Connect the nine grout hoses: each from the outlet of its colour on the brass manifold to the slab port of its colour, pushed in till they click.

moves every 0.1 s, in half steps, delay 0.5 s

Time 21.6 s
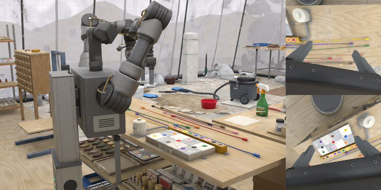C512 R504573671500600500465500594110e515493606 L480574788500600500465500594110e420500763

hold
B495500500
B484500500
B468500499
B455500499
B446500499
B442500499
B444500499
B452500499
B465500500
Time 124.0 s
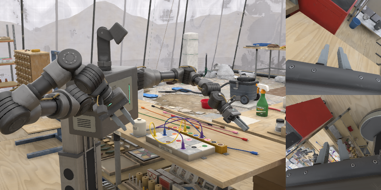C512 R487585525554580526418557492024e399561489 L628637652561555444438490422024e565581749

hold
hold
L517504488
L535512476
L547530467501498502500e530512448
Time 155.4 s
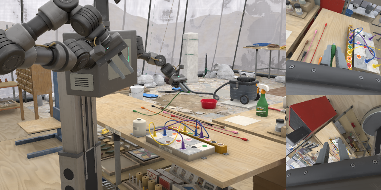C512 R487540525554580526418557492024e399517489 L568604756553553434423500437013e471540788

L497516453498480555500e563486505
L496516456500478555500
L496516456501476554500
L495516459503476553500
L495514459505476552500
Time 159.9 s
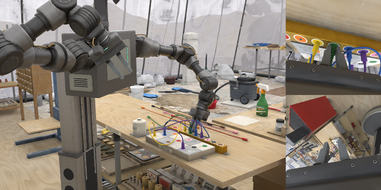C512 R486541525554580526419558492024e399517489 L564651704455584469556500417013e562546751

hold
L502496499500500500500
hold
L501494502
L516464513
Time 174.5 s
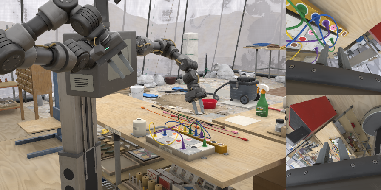C512 R487540525554580526418557492024e399517489 L575621691515580442580455460025e534535778

L500498565508536457500
L500500565508536457500
L500500565508536457500
L501502567509534455500
L501506567509532455500
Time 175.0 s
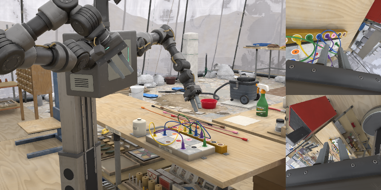C512 R487540525554580526418557492024e399517489 L575620710524575438539434436025e532515778

L500510565511532456500
L500516565511532456500
L499522564511532456500
L499530564513532455500
L501536563513530455500
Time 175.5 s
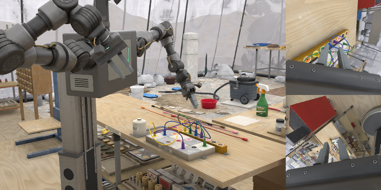C512 R487540525554580526418557492024e399517489 L575620726531569435494433426025e531512778

L502544560515528454500
L501552558515528454500
L500558556516528456500
L500562556516526456500
L499568559516524456500
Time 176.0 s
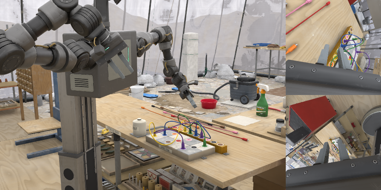C512 R487540525554580526418557492024e399517489 L575624740537563432455448427025e530519779

L499570559515522459500
L500568556510514472500
L500562550505506487500e440646467
L498540536
hold
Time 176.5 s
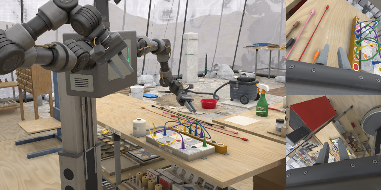C512 R487540525554580526418557492024e399517489 L576638756543556430422483439025e526546780

hold
hold
hold
L517506478500498500500
L531514456
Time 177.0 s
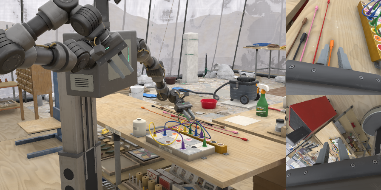C512 R487540525554580526418557492024e399517489 L575651767546553428416500446025e516573775

L539528444500498500500
L537542445
L525542463
L511532484
L500518500
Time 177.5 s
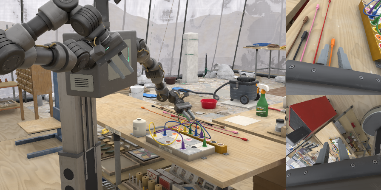C512 R487540525554580526418557492024e399517489 L576652766546553429416500446025e517572775

L496512502
L498504501500498500500
hold
hold
L500500500500500500475
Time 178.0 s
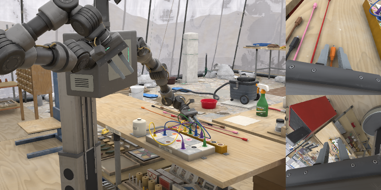C512 R487540525554580526418557492024e399517489 L583660756547553429417500445025e522576770

hold
hold
hold
L500498500
L500482500
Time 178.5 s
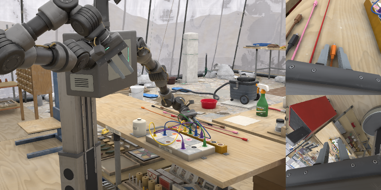C512 R487540525554580526418557492024e399517489 L583661756547553430417500444025e522577770

L500464500
L501440502
L500432500
L500446500
hold
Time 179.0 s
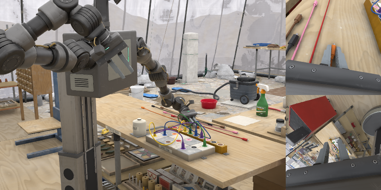C512 R487540525554580526418557492024e399517489 L583661756547553430417500444013e522577770

hold
hold
hold
hold
hold
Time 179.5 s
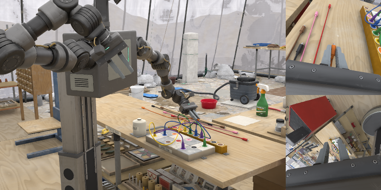C512 R487540525554580526418557492024e399517489 L583649756547553430417500444013e526560776

L493472488497496514500
L483446477495490528500
L478430470494484542500
L473434468494482551500
L474440470492480553500
L475444472493478555500
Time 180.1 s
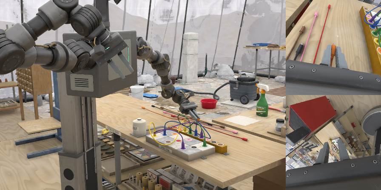C512 R487540525554580526418557492024e399517489 L583649756547553429417500444013e526559777

L475452472495476554500
L474456470497476554500
L471462467499474553500
L470466465501472552500
L468472461502472551500
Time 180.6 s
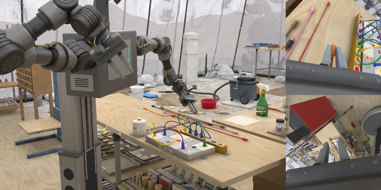C512 R487540525554580526418557492024e399517489 L578635750537564432430472435013e529532781

L467476460502472551500
L467484458504470550500
L467488458506470550500
L464494457508470549500
L464496457511468550500
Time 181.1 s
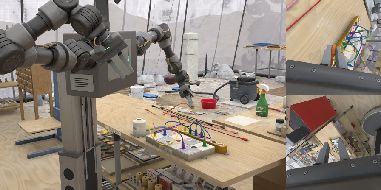C512 R487540525554580526418557492024e399517489 L571625742521575437464446424013e527514780

L463498455512468547500
L462500453512468547500
L462500451513468546500
L462502451516466548500
L461504449519466544500
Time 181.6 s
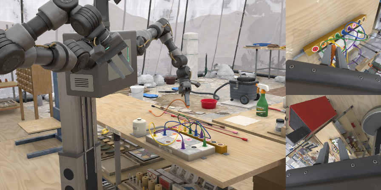C512 R487540525554580526418557492024e399517489 L563621732502583444508444418013e527508778

L457508447519466544500
L457520447521468543500
L457536447522470541500
L464570452516480528500
L473598464508490514500
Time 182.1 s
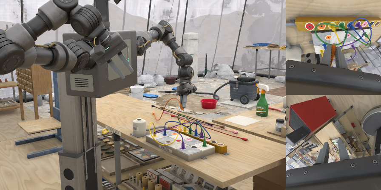C512 R487540525554580526418557492024e399517489 L554621721483586452549465421013e530513778

L484604478502496506500
L492590491
L497556499
hold
hold
